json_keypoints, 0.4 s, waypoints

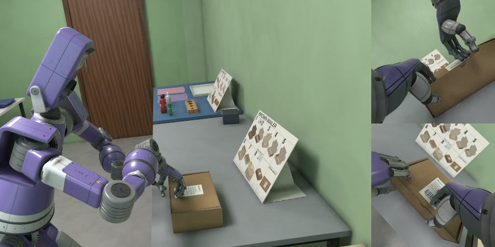R 465 -3 101, -16 -4 -99, 95 26 -17, 38, tips 15 20 124, 22 72 125, 4 74 125, -12 74 122. L 460 124 76, 67 -6 -74, -73 6 -68, 40, tips 14 -19 125, 21 -74 125, 4 -74 125, -13 -75 122. Base. Camera 489 -1153 779, 5 94 -33, 99 -9 -9
{"right": {"points": [485.1, 1.4, 219.3, 437.9, -10.8, 105.9, 493.0, 3.9, 96.2], "thumb": [14.9, 19.9, 124.3], "index": [21.5, 71.8, 125.4], "middle": [4.1, 73.7, 125.3], "ring": [-12.4, 74.2, 121.9]}, "left": {"points": [378.9, 130.7, 164.1, 437.5, 125.7, 55.2, 481.8, 121.8, 95.9], "thumb": [14.5, -18.9, 124.5], "index": [21.4, -74.2, 124.9], "middle": [4.3, -74.2, 125.5], "ring": [-12.7, -74.6, 121.8]}, "base": [0.0, 0.0, 0.000]}

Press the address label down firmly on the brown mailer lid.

{"right": {"points": [484.9, 0.8, 228.2, 428.1, -14.2, 116.8, 500.9, 5.4, 103.3], "thumb": [14.9, 9.3, 124.3], "index": [20.4, 87.7, 125.2], "middle": [4.1, 86.9, 125.2], "ring": [-12.4, 85.0, 121.9]}, "left": {"points": [377.6, 130.8, 172.7, 429.9, 126.1, 58.5, 485.4, 121.4, 108.6], "thumb": [15.0, -8.3, 124.5], "index": [21.4, -85.3, 125.9], "middle": [4.4, -82.7, 125.6], "ring": [-12.8, -85.8, 121.8]}, "base": [-0.1, -0.1, 0.000]}
